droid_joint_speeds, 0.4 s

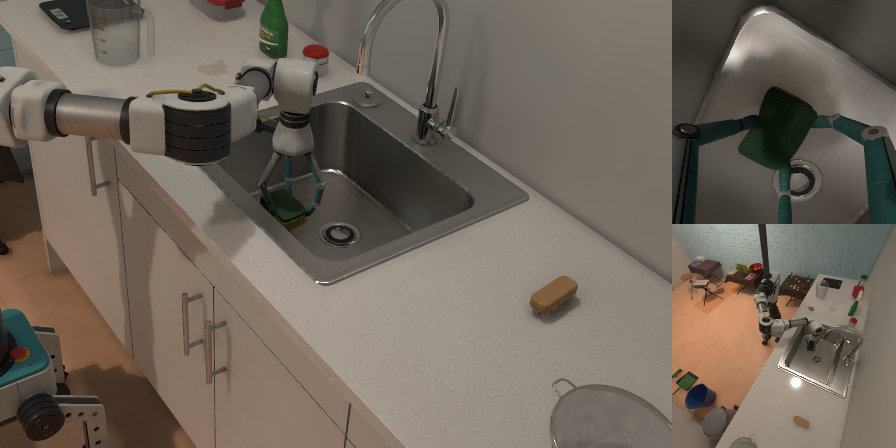R joints 109 54 -112 102 93 -76 46, 620 -316 791, -1 0 -100, 100 2 -1, 65, tips 0 -39 200, 33 21 200, -32 20 200. Torso joints 247. Base. Camera -216 -1502 1852, 50 62 -60, 81 -58 8

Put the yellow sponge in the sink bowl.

[-0.07, -0.01, -0.01, -0.02, -0.05, 0.05, 0.00, 0.72, 0.000, 0.000, 0.000, 0.000, 0.000, 0.000, 0.000, 0.000, 0.000, 0.000, 0.000, 0.000, 0.000]
